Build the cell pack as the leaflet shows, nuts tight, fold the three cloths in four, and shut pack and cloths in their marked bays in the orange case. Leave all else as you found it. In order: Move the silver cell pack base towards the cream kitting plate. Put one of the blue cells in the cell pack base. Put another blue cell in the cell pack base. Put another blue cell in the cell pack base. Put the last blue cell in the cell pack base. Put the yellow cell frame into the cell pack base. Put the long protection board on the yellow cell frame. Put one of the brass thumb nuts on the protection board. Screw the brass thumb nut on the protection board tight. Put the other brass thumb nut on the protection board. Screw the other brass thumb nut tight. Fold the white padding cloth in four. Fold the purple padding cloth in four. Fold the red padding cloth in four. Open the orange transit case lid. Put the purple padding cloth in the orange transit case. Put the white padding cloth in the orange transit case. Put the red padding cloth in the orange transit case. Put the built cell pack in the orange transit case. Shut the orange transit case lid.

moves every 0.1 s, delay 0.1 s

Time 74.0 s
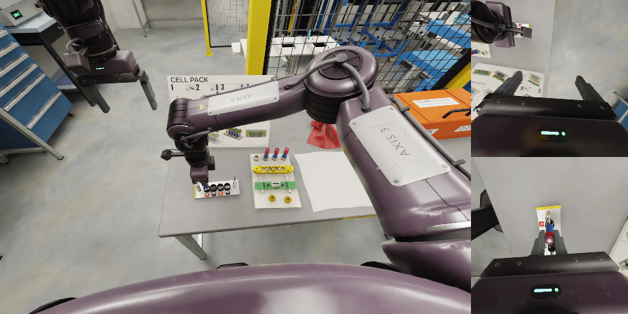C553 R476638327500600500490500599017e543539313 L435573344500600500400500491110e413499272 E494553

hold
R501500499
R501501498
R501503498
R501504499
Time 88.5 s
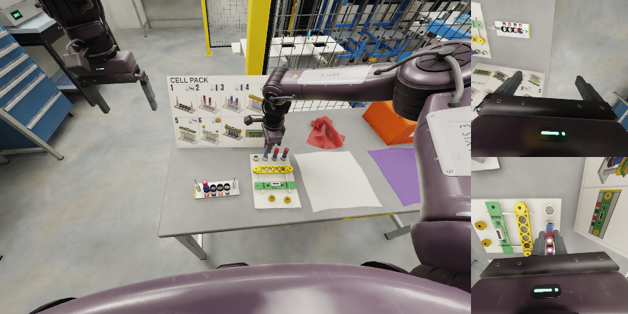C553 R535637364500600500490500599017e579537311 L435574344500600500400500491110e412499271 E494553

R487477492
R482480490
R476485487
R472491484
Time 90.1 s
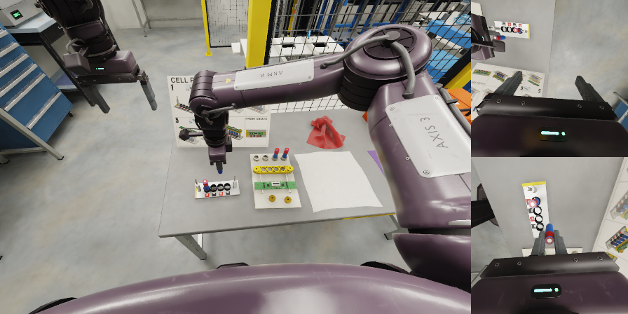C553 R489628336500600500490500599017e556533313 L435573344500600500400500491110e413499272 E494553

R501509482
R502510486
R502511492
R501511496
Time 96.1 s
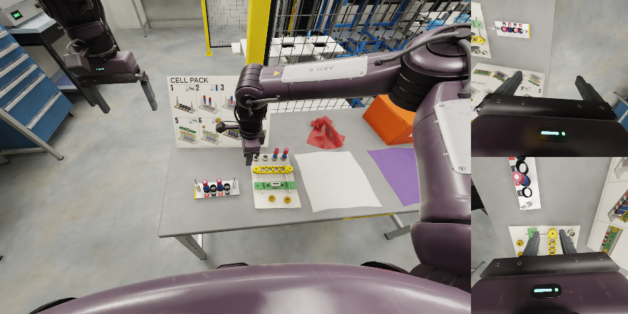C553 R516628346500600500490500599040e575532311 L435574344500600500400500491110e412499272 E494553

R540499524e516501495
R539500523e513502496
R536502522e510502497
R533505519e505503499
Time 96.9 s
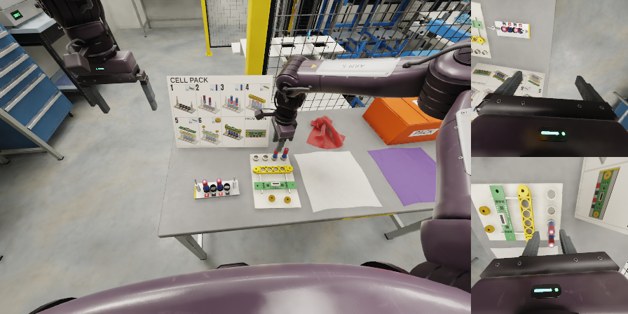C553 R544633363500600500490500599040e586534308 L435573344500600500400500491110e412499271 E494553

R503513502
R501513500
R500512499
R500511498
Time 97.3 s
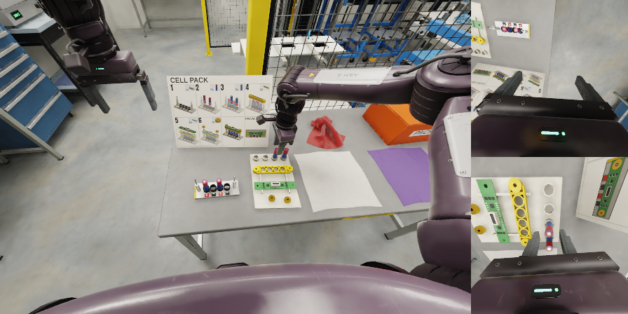C553 R546639364500600500490500599040e586537309 L435573344500600500400500491110e412499271 E494553

R500510498
R500509499
R500506499
R500503499
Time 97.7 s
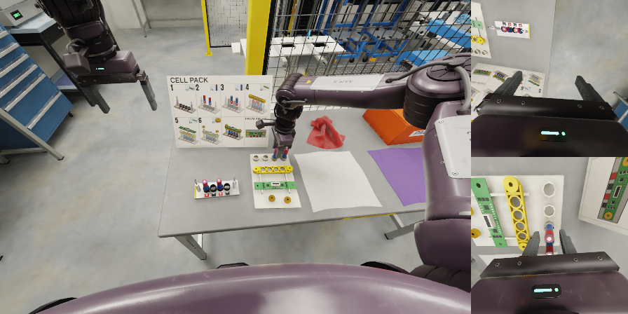C553 R546644364500600500490500599040e585541310 L435573344500600500400500491110e412499271 E494553

hold
hold
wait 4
R499499498
hold
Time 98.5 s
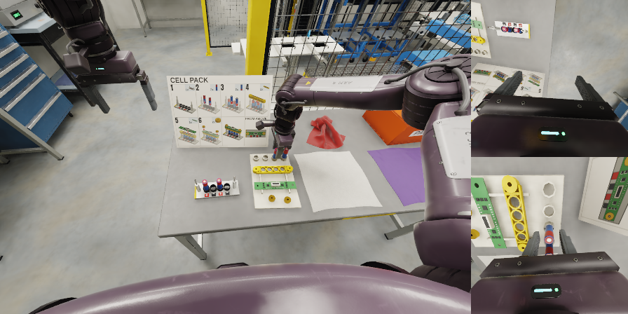C553 R546644364500600500490500599040e585541310 L435573344500600500400500491110e412499271 E494553

hold
hold
R500499499500500500460
hold
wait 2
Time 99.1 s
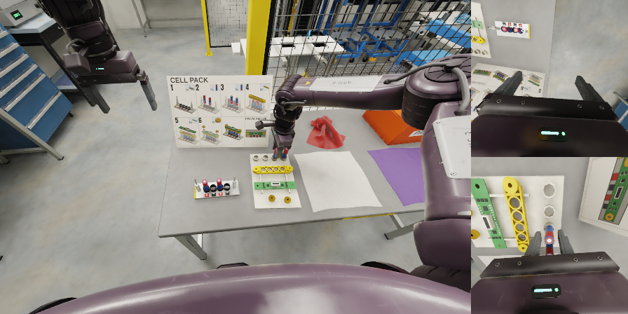C553 R546644364500600500490500599019e585541310 L435573344500600500400500491110e412499271 E494553

hold
hold
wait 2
R500498499 L501500498501501499500
R501496499 L503502498503502498496
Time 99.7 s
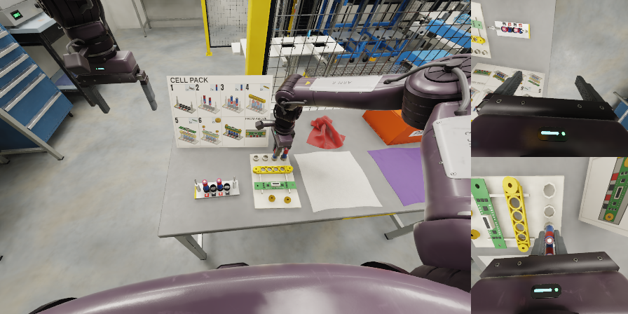C553 R546644364500600500490500599017e585541310 L435573344500600500400500491110e412499271 E494553

R500492498 L506504497505504496500
R500489498 L508505496507507494492
R500485498 L510505495509508493500
R499482497 L511506495510509492495
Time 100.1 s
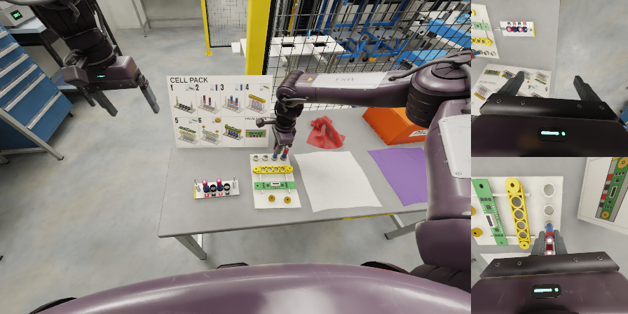C553 R546641364500600500490500599017e586539309 L438576344507599509400507499102e405501268 E494553

R498478497 L513507496510509492500
R497475496500500501500e501486497 L513507496510509491496e474524491
R495475493500500504500 L513506496510509491500e474526490
R492477491499500506500 L512506495510509492496
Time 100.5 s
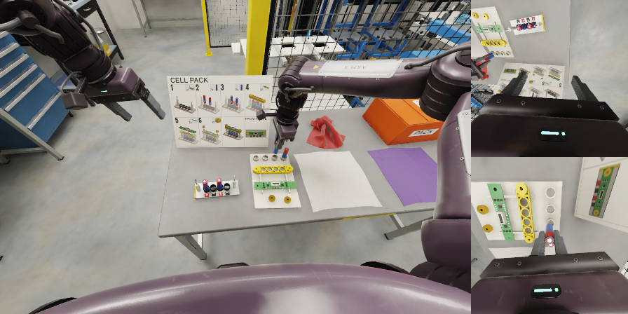C553 R544630363497600500490500599017e589533307 L445579342524594523404520517093e390512260 E494553

R488482489498500510500 L513506495510509492500
R485487488498500514500 L514506495510509491496
R484491486498500515500 L513506495510509491500
R483491486499500515500 L513506495510509492496
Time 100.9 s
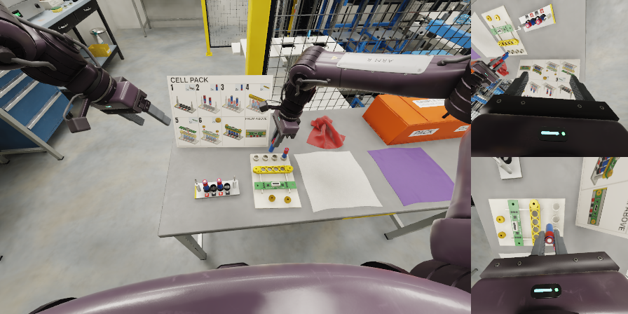C553 R539624359482598498490500599017e595533304 L449582341537587531409528532085e383519255 E494553

R482490486499500516500 L513506494510509492500
R483489487498500517500 L513505494510509492496e488524490
R483490486498500517500 L513505494511509492500e489525490
R483490486498500516500 L512505495511509491496
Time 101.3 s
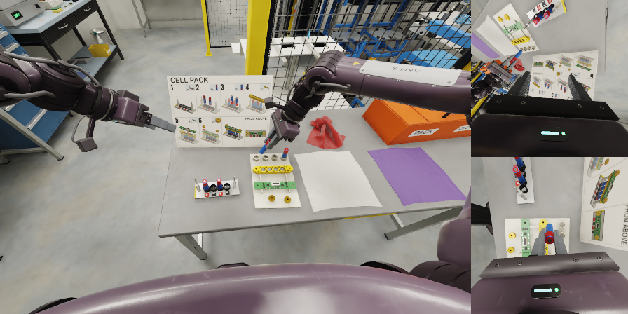C553 R531620353459591496490500600017e604537299 L455585339552576538418532548077e377530250 E494553

R483489486498500516500 L512505494510509491500
R483489487499500516500 L512505493510509492495
R483489486499500516500 L513505493510509492500
R484489486498500516500 L513505493510509491496
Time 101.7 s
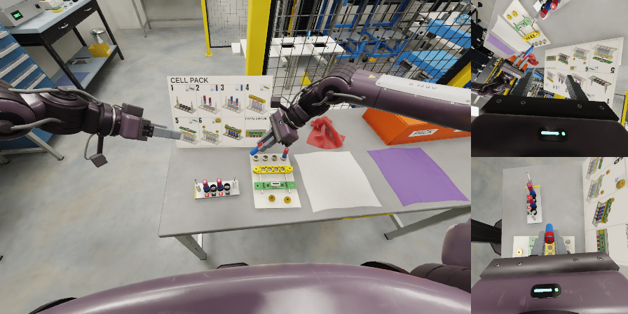C553 R522615347436577494490500600017e613544292 L461588337568561540432532566068e373540243 E494553

R484489487498500516500 L512505494510509491500
R484488486498500516500 L512505494510509492496
R484488486498500516500 L512505493510509492500
R484488487499500516500 L512504492510509492496
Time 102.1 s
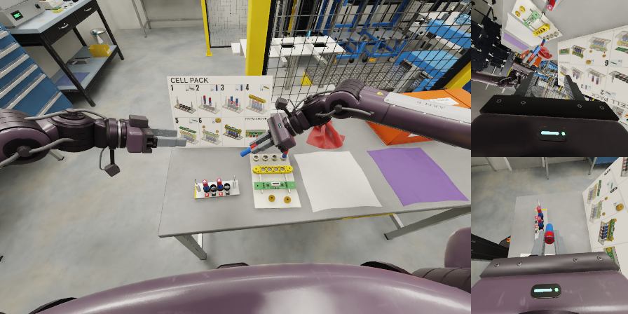C553 R515610341420559492490501600017e618550287 L467590334581545538446529579060e372545241 E494553

R484488486499500517500 L511504492510509492500e501510505
R485488486498500516500e504510494 L511505493510509491496e501512507
R485488487498500516500e503510497 L511505493510509491500
R485488487499500516500e502513496 L511505492510509492496
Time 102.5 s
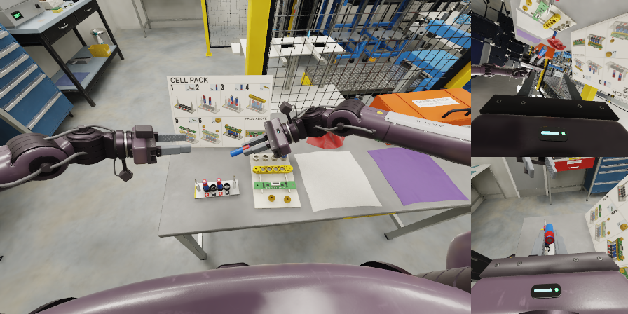C553 R508605337409540491490500599017e620554284 L471592332589531532460523589052e372548242 E494553

R486488486499500516500e501513497 L511505492510509492500
R486487486498500516500 L512505491510509492496
R487488487498500516500 L511505492510509492500
R488488488499500515500 L511504492510509492497
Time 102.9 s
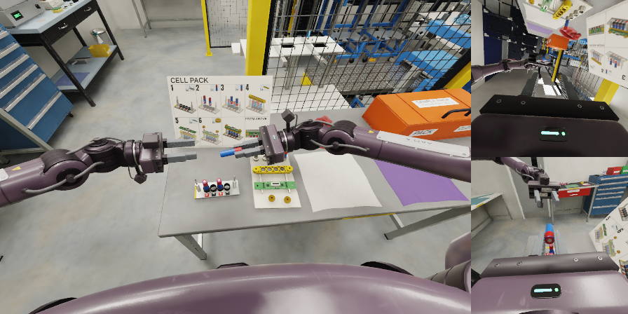C553 R501601331402517490490500599017e621559282 L476595329596515523475513596044e373550248 E494553

R490491490499500512500 L510504492509508492500
R493493492499500508500 L508504493508507493500
R496495495499500505500 L506503495506505495500
R498498497500500502500 L504501496504503497500
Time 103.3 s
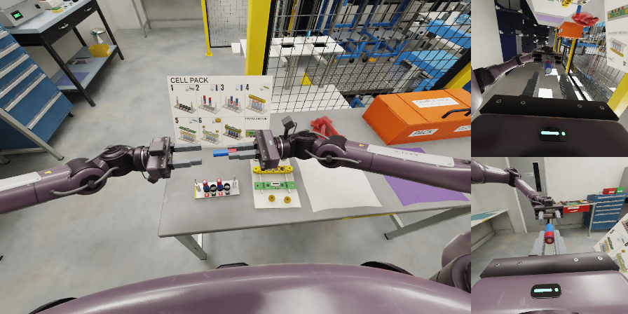C553 R497597327401500490490500599017e620565282 L480597326599501512488501599041e376554257 E494553

hold
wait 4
R501499499 L501499498
hold
hold
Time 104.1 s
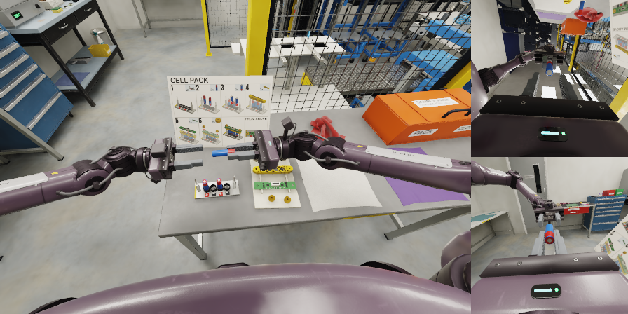C553 R497597327401500490490500599017e620565282 L481597325599500511489500599041e376555257 E494553

hold
L501499499
L504499499
L507499499
L510499500
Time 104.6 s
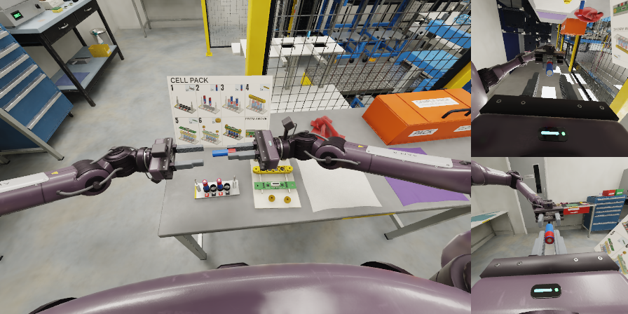C553 R497597327401500490490500599017e620565282 L481597325599500511489500599041e376555258 E494553

L513500500
L515500500
L515499501
L515499501
